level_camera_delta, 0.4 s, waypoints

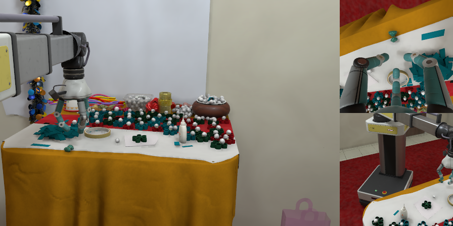R -275 313 1017, 1 100 0, -60 1 80, 39, tips 0 -28 147, 24 14 146, -24 13 146. Camera 1142, 1 25 97, 100 -2 0

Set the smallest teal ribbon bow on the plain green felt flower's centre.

R491500469501558500501t500500499i500500500m500501500
